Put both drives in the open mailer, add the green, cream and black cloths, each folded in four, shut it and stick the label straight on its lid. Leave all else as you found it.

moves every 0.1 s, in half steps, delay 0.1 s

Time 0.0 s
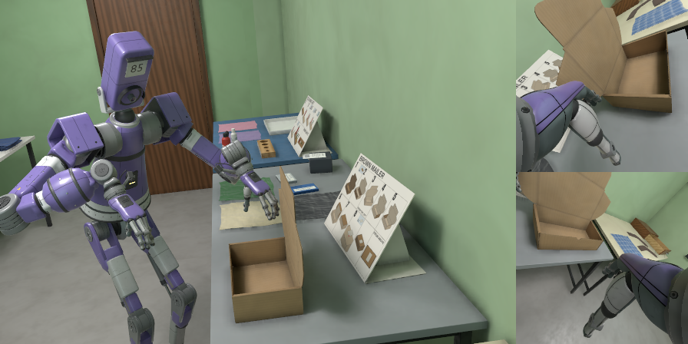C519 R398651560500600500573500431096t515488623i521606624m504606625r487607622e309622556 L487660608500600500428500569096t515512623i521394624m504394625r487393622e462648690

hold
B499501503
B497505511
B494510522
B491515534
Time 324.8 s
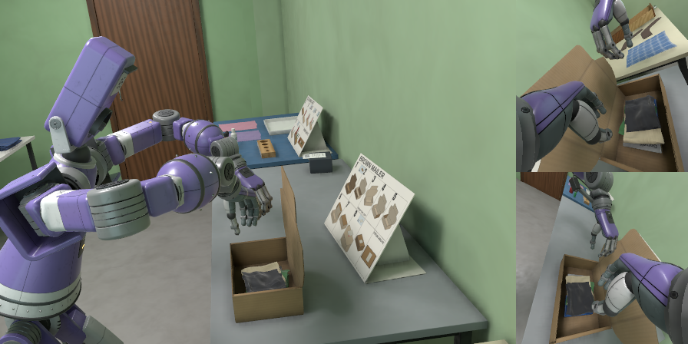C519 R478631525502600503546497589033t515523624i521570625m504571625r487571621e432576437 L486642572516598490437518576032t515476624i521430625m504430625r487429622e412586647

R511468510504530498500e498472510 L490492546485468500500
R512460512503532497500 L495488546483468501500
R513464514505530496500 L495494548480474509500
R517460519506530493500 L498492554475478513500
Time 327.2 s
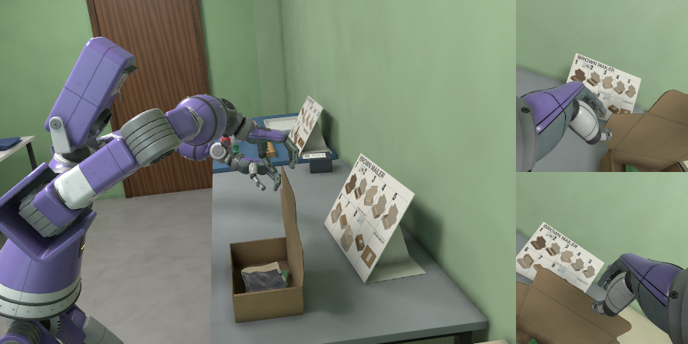C519 R509601548525597503596475510033t515523624i521570625m504571625r487571621e442555475 L499637609532554422407503463032t515476624i521429625m504430625r487429622e392593658

L510502502494494501500
R502500499
hold
hold
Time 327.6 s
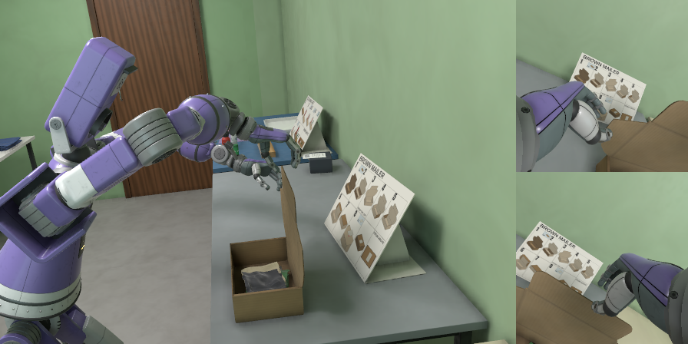C519 R510601549526597502596474508033t515523624i521570625m504571625r487571621e442555477 L502637609536550421409500458032t515476624i521429625m504430625r487429622e394592657

R502504499 L500500500
R502512499
R503520501
R503528501
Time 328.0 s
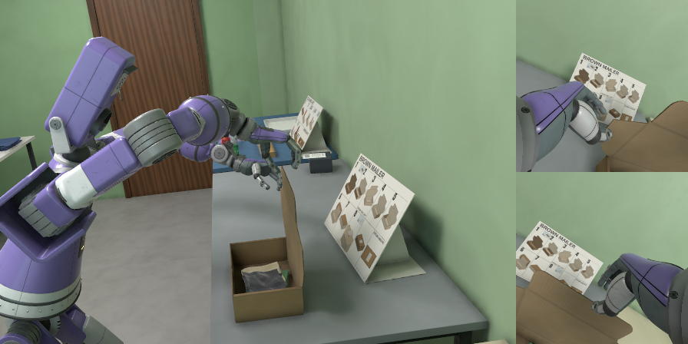C519 R510602549526597502596474508033t515523624i521570625m504571625r487571621e442556477 L502637609536550421409500458032t515476624i521429625m504430625r487429622e394592657

R503532501
R503534501e505510502
R500534500e506510504
R500532500e504508498
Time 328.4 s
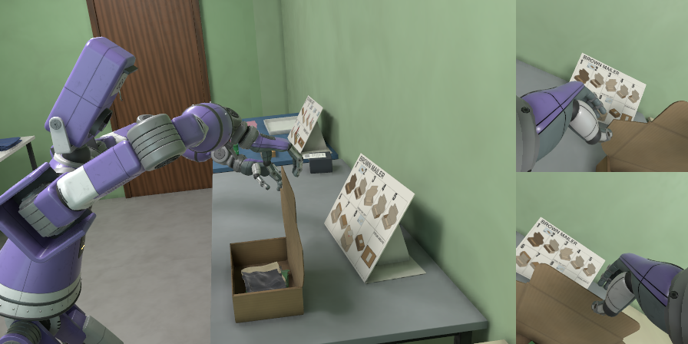C519 R511609549526597502596474508033t515523624i521570625m504571625r487571621e444559477 L502637609536550421409500458032t515476624i521429625m504430625r487429622e394592657

R500524500
R500516500
R498508501
hold
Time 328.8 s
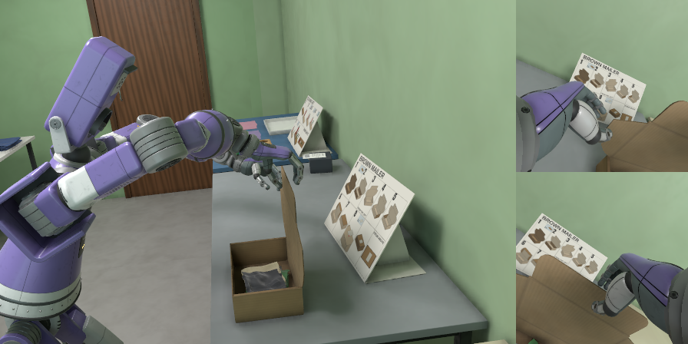C519 R511613549526597502596474509033t515523624i521570625m504571625r487571621e444560477 L502637609536550421409500458032t515476624i521429625m504430625r487429622e394592657

hold
hold
Rt500506500i500495500m500495500r500496500
hold
Ri500495500m500495500r500496500
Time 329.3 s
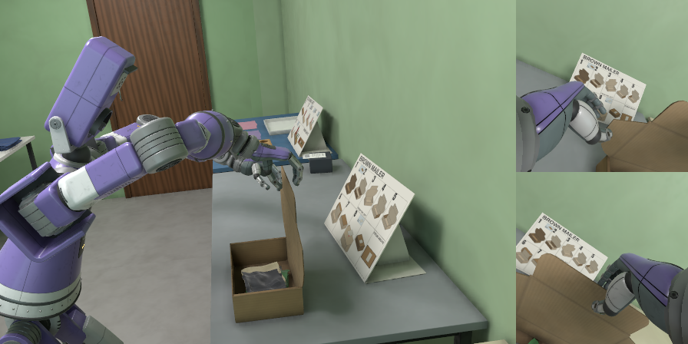C519 R511613549526597502596474509028t515525624i521568625m504568625r487569621e445560477 L502637609536550421409500458032t515476624i521429625m504430625r487429622e394592657

Rt500504500i500495500m500495500r500496500
Rt500504500i500495500m500495500r500496500
Rt500504500i500495500m500495500r500496500
Rt500504500i500495500m500495500r500496500
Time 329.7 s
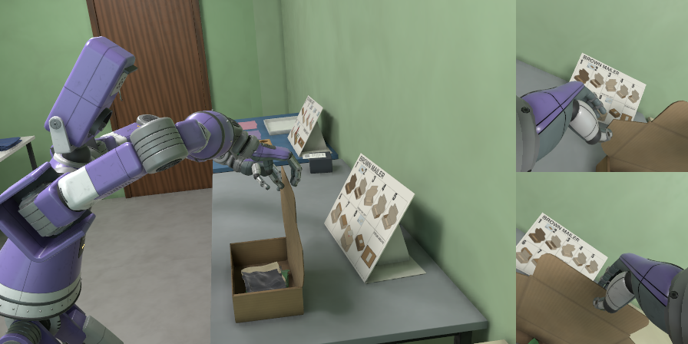C519 R511613549526597502596474508016t515531624i521562625m504562625r487564621e445560477 L502637609536550421409500458032t515476624i521429625m504430625r487429622e394592657

Rt500504500i500495500m500495500r500496500
Rt500504500i500495500m500495500r500496500
Rt500504500i500495500m500495500r500496500
Rt500504500i500494500m500495500r500496500
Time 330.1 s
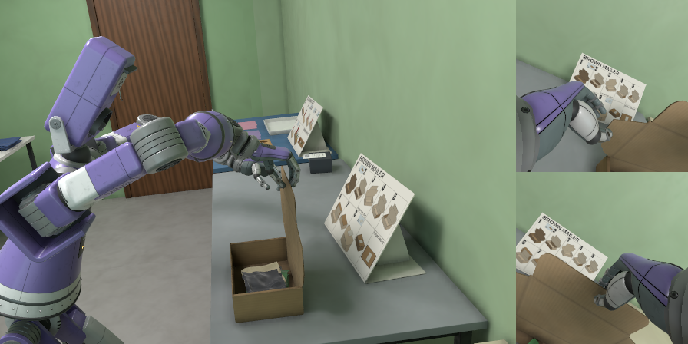C519 R511613549526597502596474509005t515536624i521556626m504556625r487559621e445560477 L502637609536550421409500458032t515476624i521429625m504430625r487429622e394592657

Rt500504500i500495500m500495500r500496500
Rr500495500
R500502500t500505498i500497498m500499499r500492500
Rt501511496i500494497m500498498r500493500
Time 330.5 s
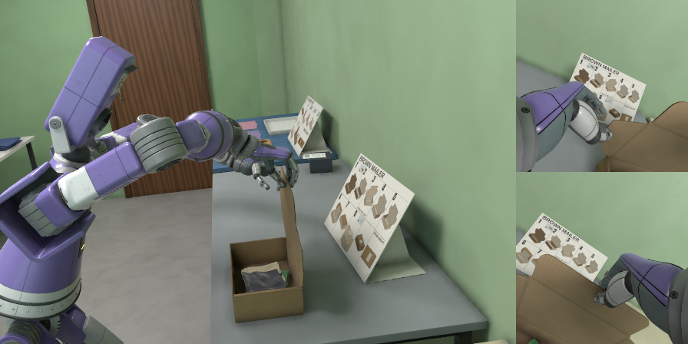C519 R511613549526597502596474509000t515537625i521553626m504553626r487554621e444560477 L502637609536550421409500458032t515476624i521429625m504430625r487429622e394592657

Rt501515494i499492496m500497497r501498499
Ri499493497m500497498r501496498
Rt501515494i499493497
Rt501514495i500492497r501497499
hold
Rr501496498
R500500500502502499500
R500500500501502497500
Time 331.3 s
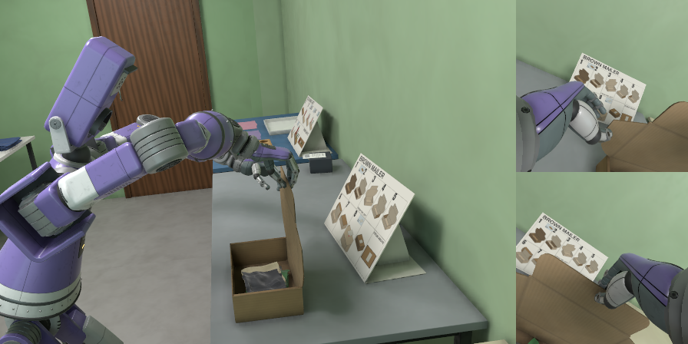C519 R511613549526597502596474509000t515539624i522552625m504553625r488553622e445560477 L502637609536550421409500458032t515476624i521429625m504430625r487429622e394592657

R500500500501500493500
R497500499500500491500
R497500499501500488500
R496502500501500487500
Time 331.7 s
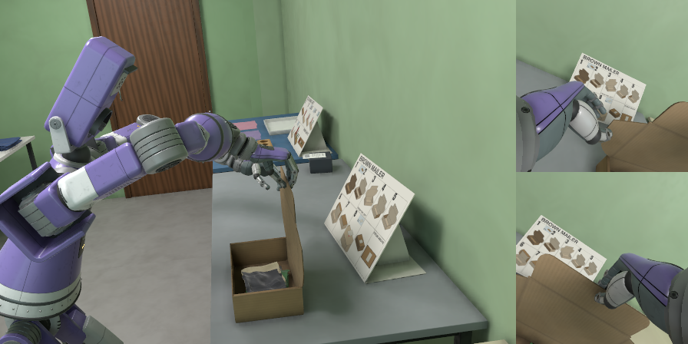C519 R510613549530595502595470508000t515538624i522552625m504553625r487553622e444560476 L502637609536550421409500458032t515476624i521429625m504430625r487429622e394592657

R496502500502502486500
R493502499502502486500
R493502499502500484500
R493502499500500485500
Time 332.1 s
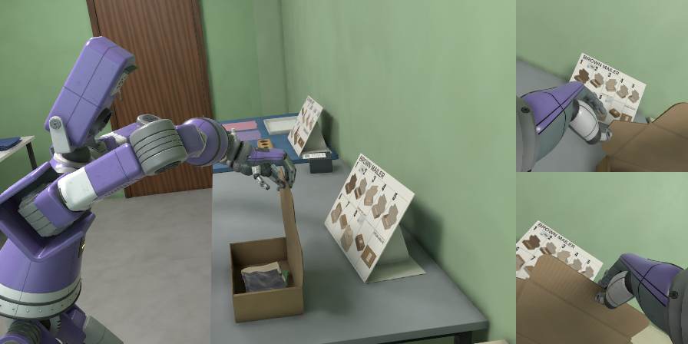C519 R510613549541591504591459508000t515538624i522552625m504553625r487553622e444561475 L502637609536550421409500458032t515476624i521429625m504430625r487429622e394592657

R493502499500500485500
R493502499502500486500e499498503
R493504499502500486500
R491504500502502484500
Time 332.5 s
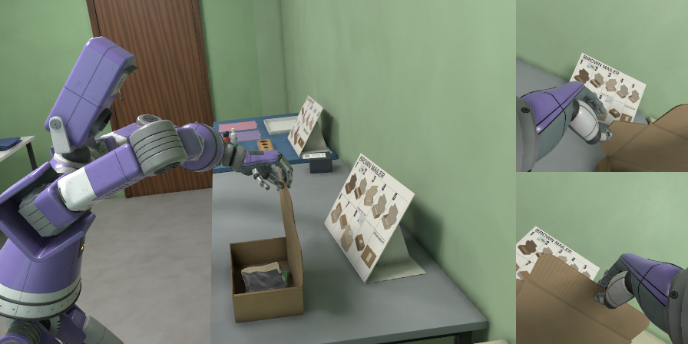C519 R509613549549587505587451507000t515538624i522552625m504553625r487553622e444561475 L502637609536550421409500458032t515476624i521429625m504430625r487429622e394592657

R488504499500502485500
R488506499502500484500
R488506499502500486500
R488508499502500486500
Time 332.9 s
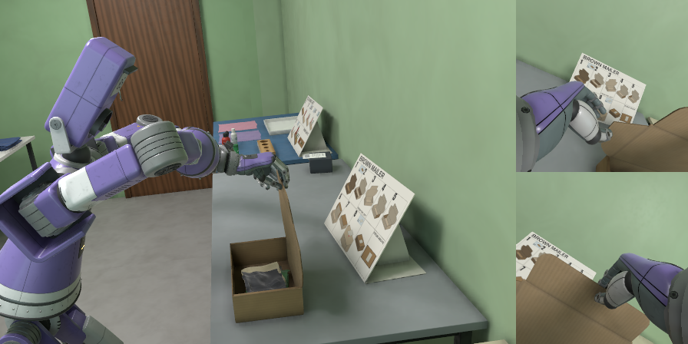C519 R506614549559580505580441507000t515539624i522553626m504553625r487554622e445562475 L502637609536550421409500458032t515476624i521429625m504430625r487429622e394592657

R488508499500502485500
R486510498500502485500
R486512498500500485500
R486514498502500484500t502514495m500497499r501494497e506510513
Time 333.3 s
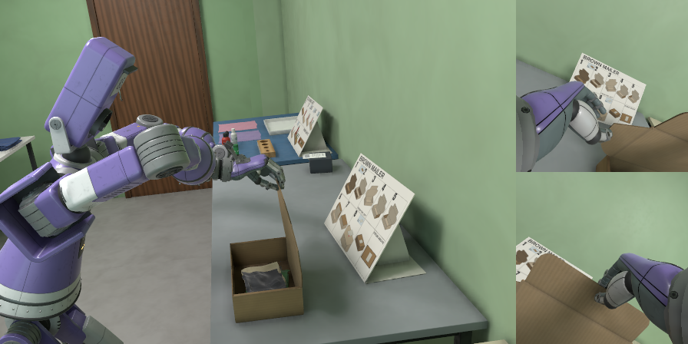C519 R504614548566575505574433506000t515539624i522553626m504553625r487554622e446563476 L502637609536550421409500458032t515476624i521429625m504430625r487429622e394592657

R488516497502500486500
R488520499501502487500
R488522499501502487500
R488526499500500485500t502512496i498489496m501495498
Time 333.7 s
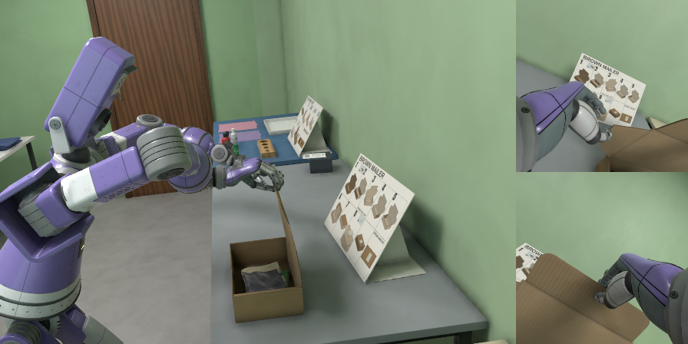C519 R500615548575566506566425505000t516540624i522554626m504554626r487555622e447566478 L501637609536550421409500458032t515476624i521429625m504430625r487429622e394592657

R488528499501500487500
R490532498501502487500
R492534497501502488500t501512496i499489496r501496498
R495534498500500489500
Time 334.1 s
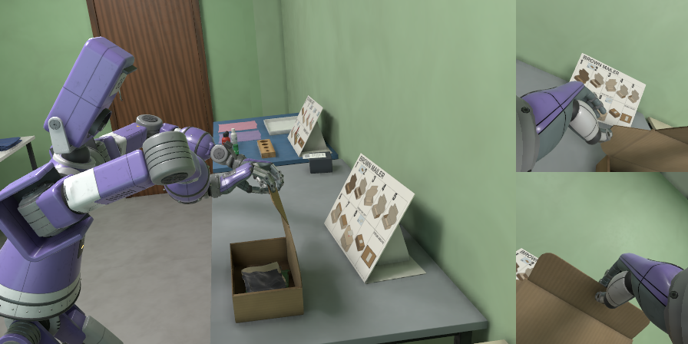C519 R498617548581558507558419505000t515541623i521554626m504554626r487555623e448568480 L501637609536550421409500458032t515476624i521429625m504430625r487429622e394592657

R495530498500500491500e510534508
R497524499e509534500
R502520499499502498500t501510497m500493497e507526497
R504514498
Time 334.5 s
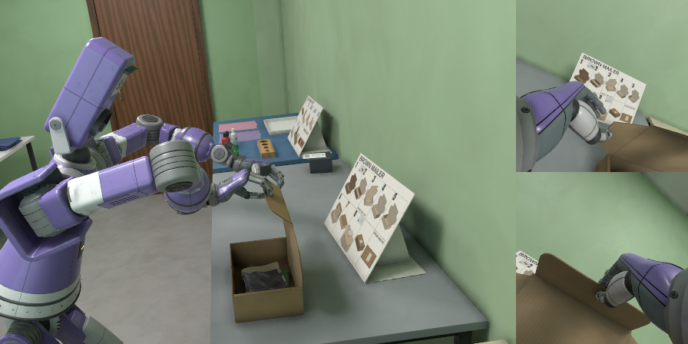C519 R496620548584553507553415504000t515542623i521554626m504555626r488555622e450574481 L501637609536550421409500458032t515476624i521429625m504430625r487429622e394592657

hold
hold
hold
R504512498500500500500
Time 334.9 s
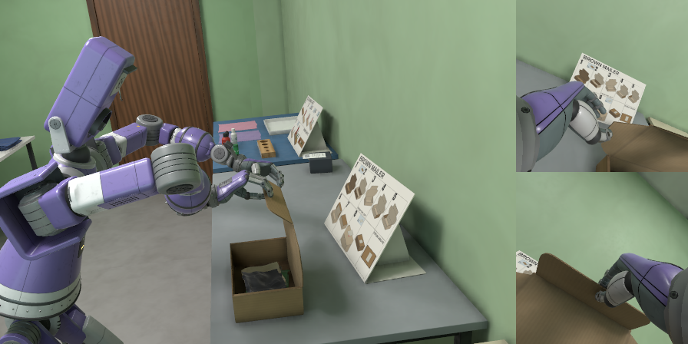C519 R496620548585552507552415504000t515542624i521554626m504555626r488555622e450575481 L501637609536550421409500458032t515476624i521429625m504430625r487429622e394592657

R502516499
R499520498500500496500t501511496r500497499
R499522498499500494500e506530504
R499524498500502491500e508540503
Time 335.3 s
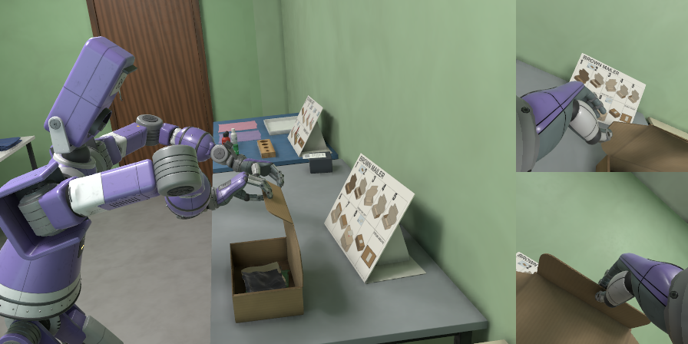C519 R495622548587549508549413504000t515541624i521554626m504555626r487555622e451576482 L501637609536550421409500458032t515476624i521429625m504430625r487429622e394592657

R499526498500502491500e508542503
R499528498500500489500e506542504
R499528498500500489500e505542502
R499526498501500488500e504540505
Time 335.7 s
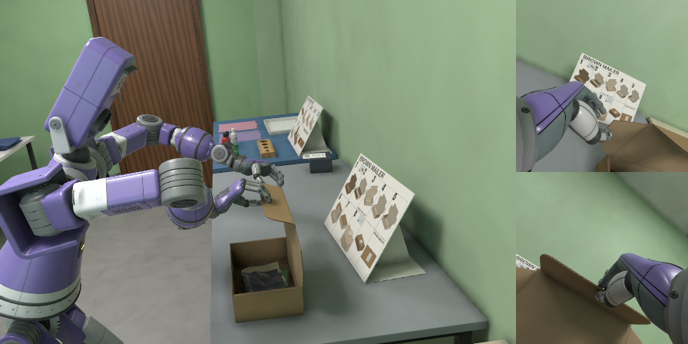C519 R495625548591541508541409504000t515541624i521554626m504555626r487555622e452585483 L502636609536550421409500458032t515476624i521429625m504430625r487429622e394592657

R499530498501502488500e504542505
R504526498501502488500e502540505
R504524498500502489500e501538506
R504526498500500489500e500540500
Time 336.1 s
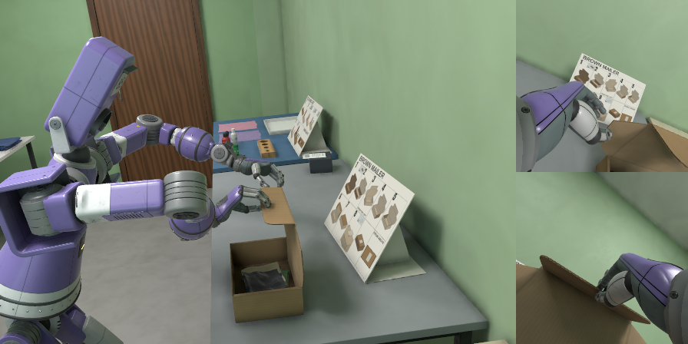C519 R494629548594533508533406502000t515540624i521554626m504554626r487554622e453593484 L502637609536550421409500458032t515476624i521429625m504430625r487429622e394592657

R504526498500500489500e499538503
R505526498500500489500e498538501
R506526499500502489500t501514495i500491497r500499500e497538503
R506526499500500491500e496536502
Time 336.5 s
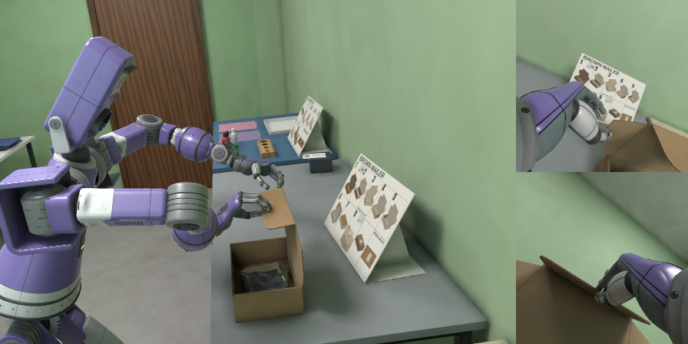C519 R494632548597525508525403502000t515539624i521554626m504555626r487554622e453598484 L501637609536550421409500458032t515476624i521429625m504430625r487429622e394592657

R506524499501500493500e497532499
R506520499500500496500e496530495
R506518499e497524493
hold
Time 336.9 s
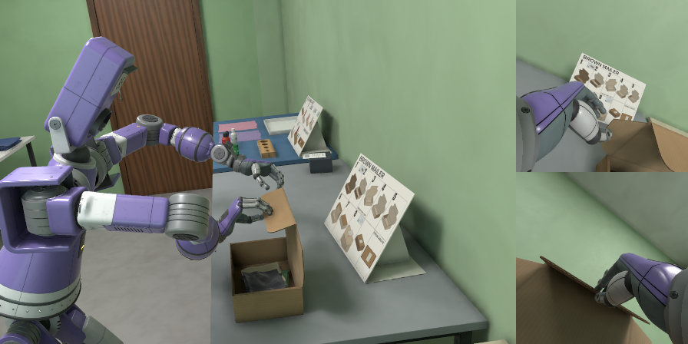C519 R495634548598518508518402501002t515539625i522555626m504556626r487554622e452606484 L502636609536550421409500458032t515476624i521429625m504430625r487429622e394592657

R504512498499500503500
hold
hold
Rt501511496i499492497m500493497r500499500
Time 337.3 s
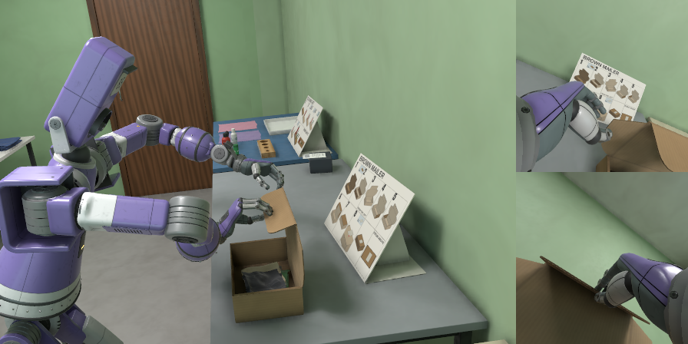C519 R495634548598517509517401501002t515539624i522555627m504556626r487555622e452606484 L502637609536550421409500458032t515476624i521429625m504430625r487429622e394592657

Rt500504499i499497499m500498499
Rt500499500i500501500m500501500r500501500e498512490
Rt500499500i500501500m500501500
Rt500498500i500501500m500502500r500502500
Rt500498500i500501500m500502500r500502499
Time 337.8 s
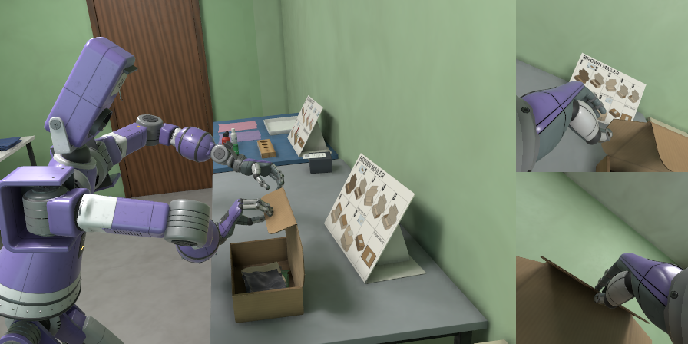C519 R495635548598518509518402501006t515537625i522558627m504559627r487557623e452608483 L502637609536550421409500458032t515476624i521429625m504430625r487429622e394592657

Rt500495500i500508500m500505499r500505500
Rt500490500i500512499m500509499r500510499
Rt500485500i500516497m501514498r500517499
Rt500484500i499518496m501517498r500520498
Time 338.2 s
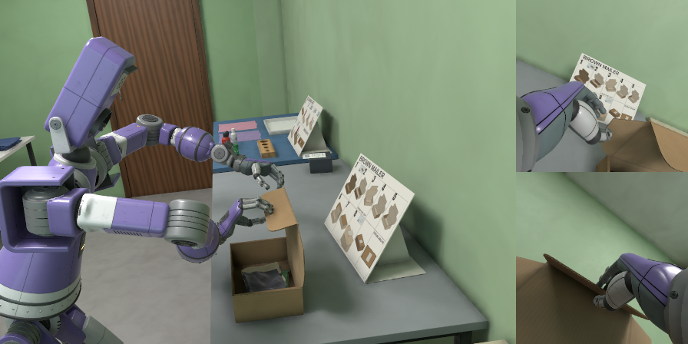C519 R495635548598518509518402501021t515531625i522567627m504567626r487565622e452608483 L502637609536550421409500458032t515476624i521429625m504430625r487429622e394592657

R504502498i499510498m501515497r502515497
Rr502510498
Ri499498501
Ri499496501m499497501r500497501
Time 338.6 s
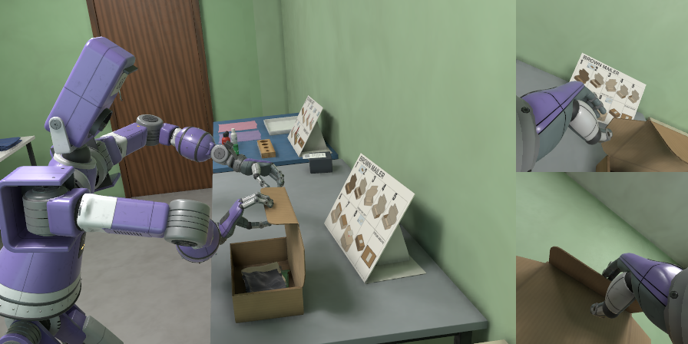C519 R495635548598519509519402502051t515517625i521582624m505584623r489584620e452607483 L502637609536550421409500458032t515476624i521429625m504430625r487429622e394592657

Ri499494501m499493502r499494502
Ri500493501r499493502
Ri500493500m500494501
Rm500495501r500497500
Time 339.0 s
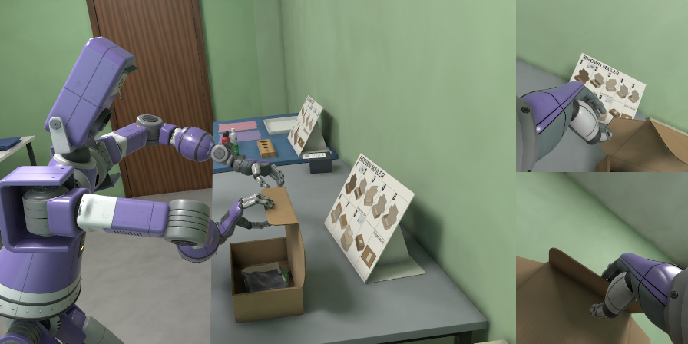C519 R495635548598519509518402502047t515517625i521579626m504579625r488579622e452607483 L502637609536550421409500458032t515476624i521429625m504430625r487429622e394592657

Ri500495500r500498500
Re498506496
R502500499m500497500e496512491
Rr500501500e497514488
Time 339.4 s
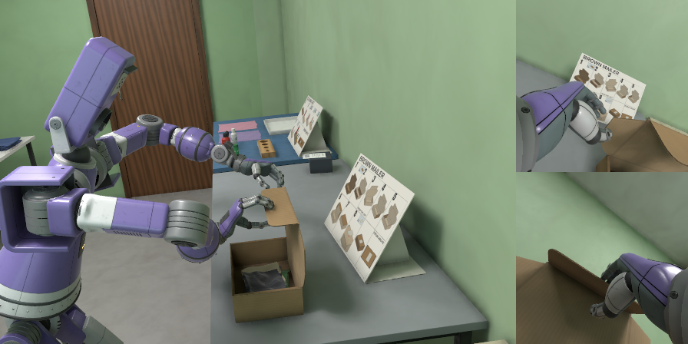C519 R495635548598519508519402502044t515517625i521576626m504576626r488576622e451608482 L502637609536550421409500458032t515476624i521429625m504430625r487429622e394592657

R500500500m500498499r500501500
R500502500e498514490
R500498500i500498499e495514489
Ri500499499e495514489
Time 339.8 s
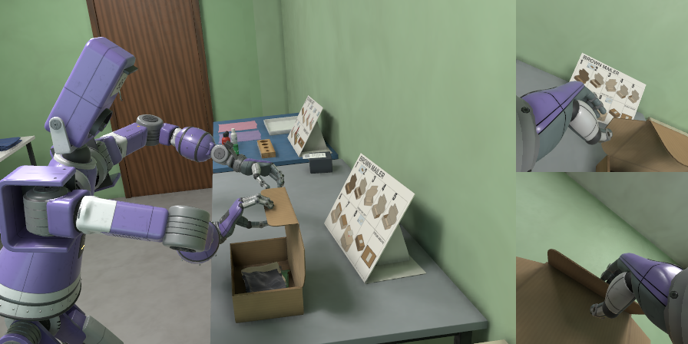C519 R495635548598519508519402501043t515517625i521575626m504575625r488577622e451610480 L502637609536550421409500458032t515476624i521429625m504430625r487429622e394592657

R500498500m500499499e496512491
Re495514489
Ri500499500m500500499
R500498500e496514491
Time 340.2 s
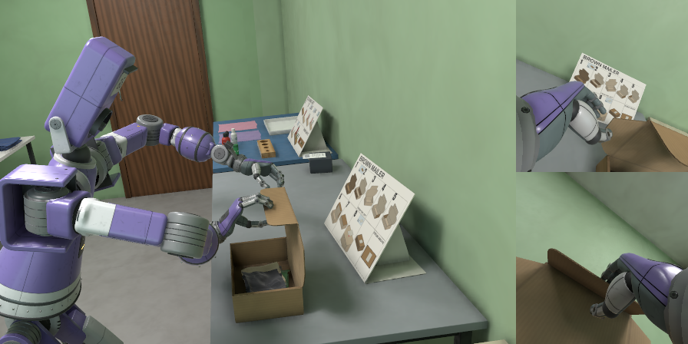C519 R495634548598519508519402502044t515517625i521575625m504576625r488577622e450613478 L502637609536550421409500458032t515476624i521429625m504430625r487429622e394592657

Rm500500501e495516489
Ri500499500
Ri500499500
hold
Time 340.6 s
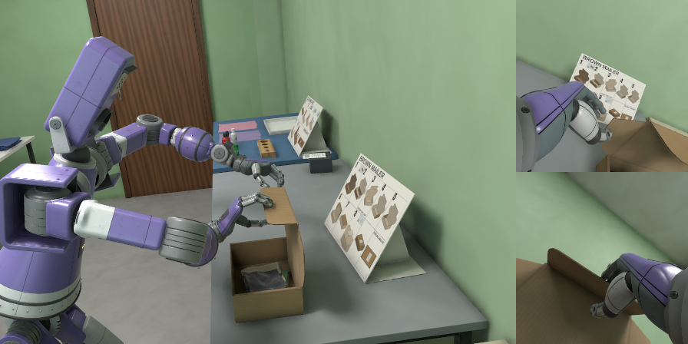C519 R495634548598519508519402501044t515517625i521576625m504577626r488577622e449615477 L502636609536550421409500458032t515476624i521429625m504430625r487429622e394592657

hold
R493492499500500504500t500504500i500499500r500497500
R483482497499500507500t500506500i500500501r500495500e497500484
R468474492499500512500i500501500r500495500e494506472
R457474487499500518500t500503499i500498499m500498499r500499500e490512463
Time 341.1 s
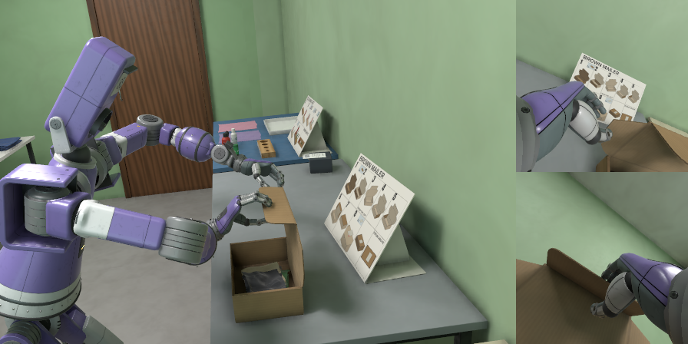C519 R493632547597522508522402502041t515521625i521576626m504576626r488575622e449615474 L502637609536550421409500458032t515476624i521429625m504430625r487429622e394592657

R448476473499500522500t500508498i500493499m500495499r500498499e482520451
R450480461502500523500t501513497i500490499m500494499r500498499e474528444
R465488457512500521500e471536445
R483496457522500519500t501509498i500493499m500495499e468538449
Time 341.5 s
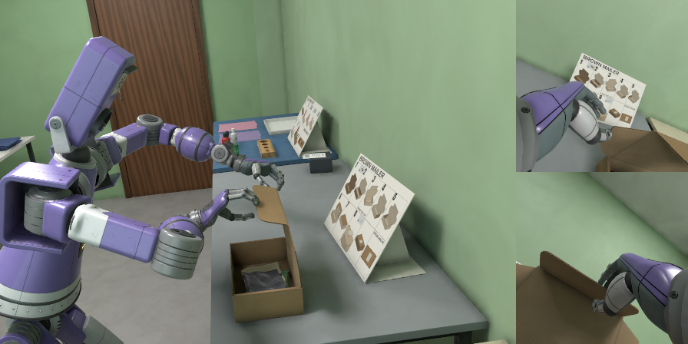C519 R484628543593535508535406502029t516528623i521571625m504572625r488573621e446618466 L502637609536550421409500458032t515476624i521429625m504430625r487429622e394592657

R495502460527500516500t499491502i500502501m500500501r500499501e466538454
R498502461529500515500m500501501e462534456
R499504459527502516500
R499504459527502516500
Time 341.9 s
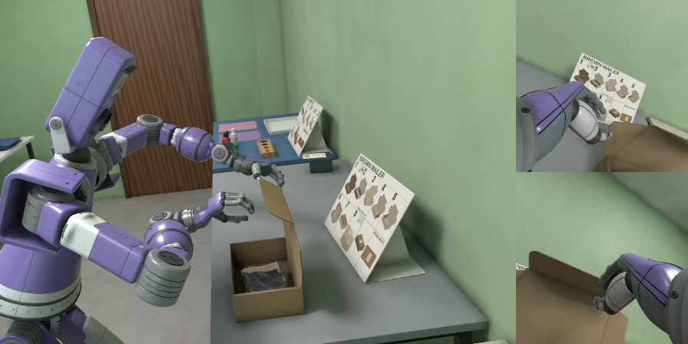C519 R481628534588545515547413486026t515528624i521569625m504570625r488571622e439626456 L502637609536550421409500458032t515476624i521429625m504430625r487429622e394592657

R501506458529500515500
R502504460529500515500t500499500
R501506458527500516500
R502506460527500516500
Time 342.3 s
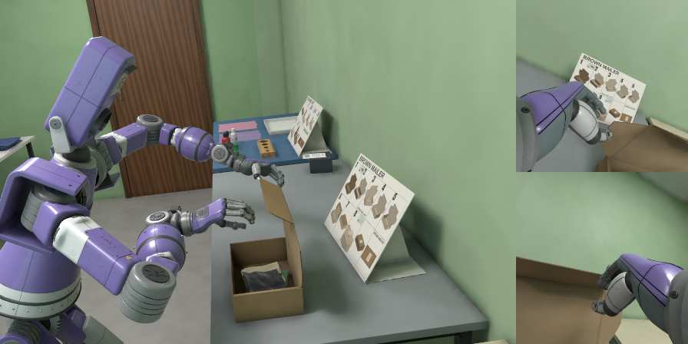C519 R481629525581552526558425468031t515524624i521570625m504570625r488571622e431626444 L502637609536550421409500458032t515476624i521429625m504430625r487429622e394592657

R503508457527500516500e469486455
R504508456527502516500e470480452
R504508454527502516500
R505508454527500516500
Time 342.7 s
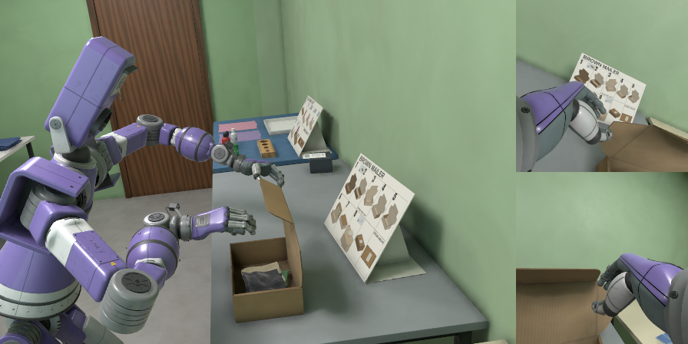C519 R481631518576555535565438456032t515524624i521570625m504570625r488571622e426624437 L502637609536550421409500458032t515476624i521429625m504430625r487429622e394592657

R507508448527500516500
R510506445526500519500
R514506439526500519500
R520506434528498518500
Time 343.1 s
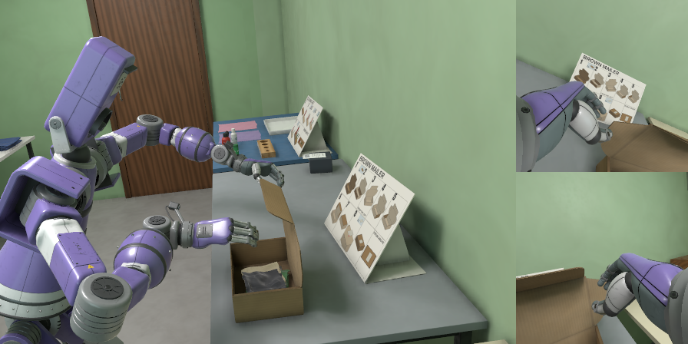C519 R483632507568556547572458445032t515524624i521570625m504570625r488571622e414616423 L502637609536550421409500458032t515476624i521429625m504430625r487429622e394592657

R525508434527498516500
R528508435525500517500
R529508443524500520500
R531508453526498519500
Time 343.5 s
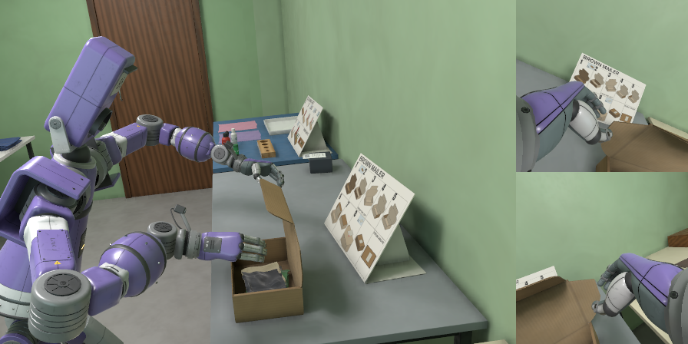C519 R487634495562554557576476440032t515524624i521570625m504570625r488571622e404609417 L502637609536550421409500458032t515476624i521429625m504430625r487429622e394592657

R534508469524496515500
R537508481520492515500
R550508493511484510500
R559506500504474505500e523496507
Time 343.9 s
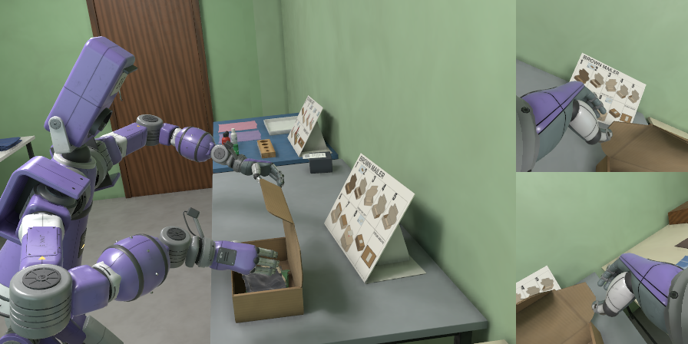C519 R493635489553551568580496440032t515524624i521570625m504570625r488571622e400605414 L502637609536550421409500458032t515476624i521429625m504430625r487429622e394592657

R564506506501472502500e534500513
R563502504501474502500e541498517
R551504506501482502500e536498517
R539502504500488500500e531496515
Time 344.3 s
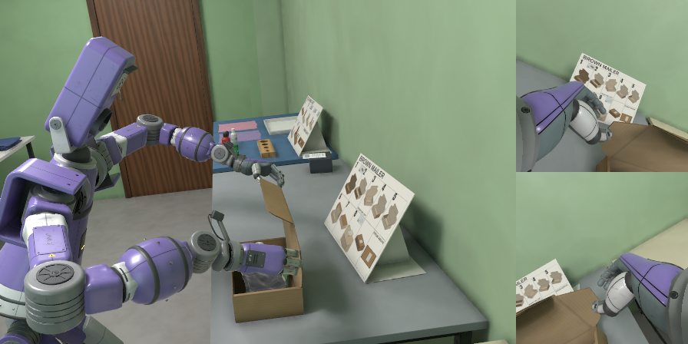C519 R507637489537550578590500457032t515524624i521570625m504570625r488571622e408605418 L502637609536550421409500458032t515476624i521429625m504430625r487429622e394592657

R521500502500494500500
hold
hold
hold
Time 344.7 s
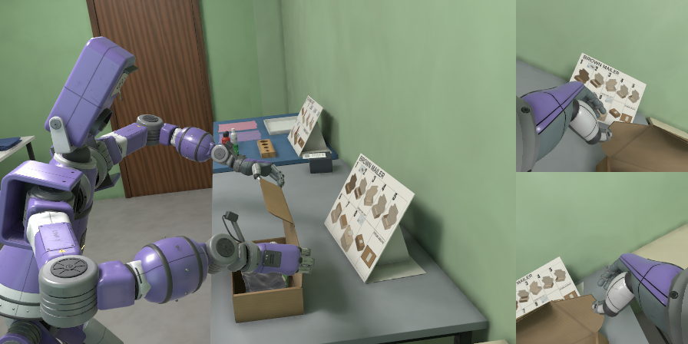C519 R510637490534550580592500461032t515524624i521570625m504570625r488571622e410604419 L502637609536550421409500458032t515476624i521429625m504430625r487429622e394592657

R502502504 L502500495500498500500
R505502506 L504500489500496500500
R509502509 L506498480500494500500
R510502513 L508502483500490500500e532442479
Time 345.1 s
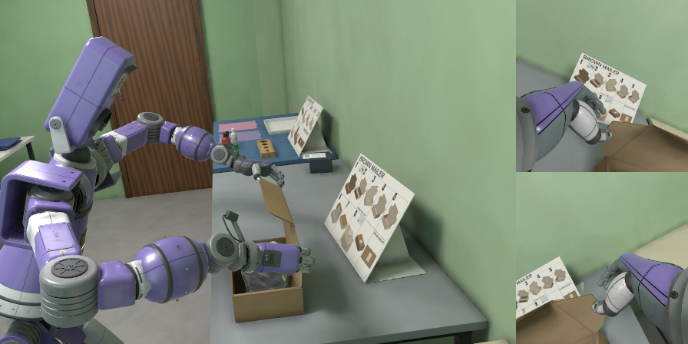C519 R511637491534550579592501460032t515524624i521570625m504570625r488571622e412605419 L502637608538550422410500457032t515476624i521429625m504430625r487429622e397585655

R510502517 L510500484499486498500e526470484
R508504523 L508508483500484500500e519490489
R507506525 L507512477501488502500e521492488
R504508524 L508514474501490502500e523494487
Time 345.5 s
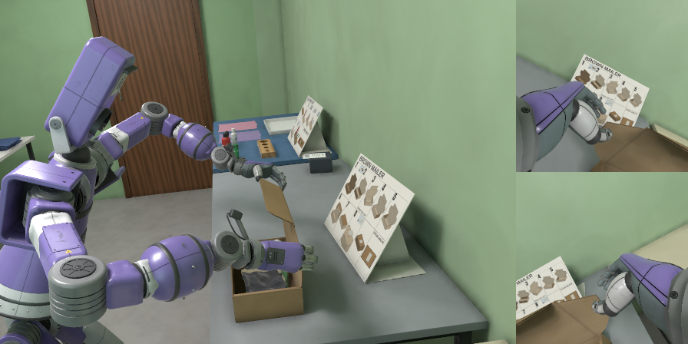C519 R513638495534550580592501460032t515524624i521570625m504570625r488571622e415607421 L504637604545549425414500448032t515476624i521429625m504430625r487429622e402580652

R504512524 L508514474
R502514523 L507514477
R500514520 L505512482
R499510513 L503510488
